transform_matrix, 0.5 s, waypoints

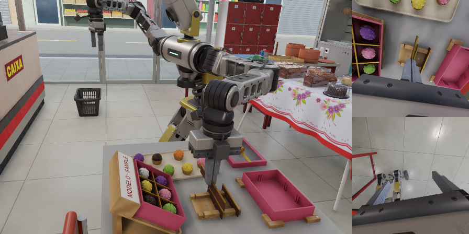R 352 -354 241, 0 0 -100, 0 -100 0, 110. L 375 636 76, 1 0 -100, -96 28 0, 1. Camera 748 1056 455, -49 -78 -38, -86 51 6
right matrix: 1.000 -0.001 0.000 0.352 -0.001 -1.000 0.000 -0.354 0.000 0.000 -1.000 0.241; gripper: 0.110
left matrix: -0.283 -0.959 0.006 0.375 -0.959 0.283 0.002 0.636 -0.003 -0.005 -1.000 0.076; gripper: 0.001

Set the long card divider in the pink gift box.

left matrix: -0.149 -0.989 0.006 0.230 -0.989 0.149 -0.003 0.682 0.002 -0.006 -1.000 0.076; gripper: 0.000
